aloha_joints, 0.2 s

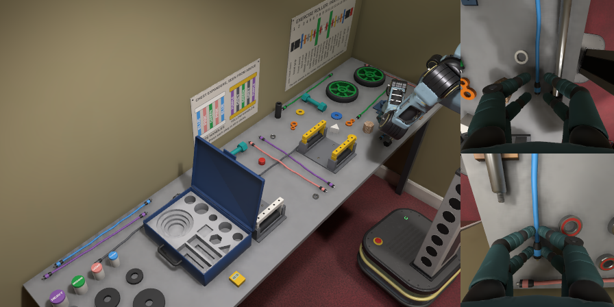R joints 8 50 -33 81 53 -66 7, 387 -380 16, -1 5 -100, 99 10 0, 2, tips 19 -10 132, 19 8 132, -19 12 130, -19 -12 130. L joints 20 8 -62 88 22 -88 67, 343 -18 63, 1 -4 -100, -99 -12 0, 18, tips 19 17 131, 19 -17 131, -19 -17 131, -19 18 131. Torso joints 832. Base. Camera -491 1610 1447, 57 -46 -68, -63 -78 0
[0.354, 0.143, -1.076, 1.532, 0.393, -1.540, 1.161, 0.16, 0.019, 0.017, 0.131, 0.019, -0.017, 0.131, -0.019, -0.017, 0.131, -0.019, 0.018, 0.131, 0.131, 0.868, -0.578, 1.410, 0.928, -1.149, 0.126, 0.02, 0.019, -0.010, 0.132, 0.019, 0.008, 0.132, -0.019, 0.012, 0.130, -0.019, -0.012, 0.130, 0.832, 0.000, 0.000, 0.000]

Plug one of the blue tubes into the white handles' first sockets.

[0.351, 0.141, -1.078, 1.516, 0.389, -1.522, 1.157, 0.17, 0.019, 0.017, 0.131, 0.019, -0.018, 0.131, -0.019, -0.018, 0.131, -0.019, 0.018, 0.131, 0.136, 0.879, -0.568, 1.382, 0.949, -1.144, 0.088, 0.00, 0.019, 0.020, 0.113, 0.019, -0.030, 0.102, -0.019, -0.024, 0.105, -0.019, 0.023, 0.106, 0.832, 0.000, 0.000, 0.000]
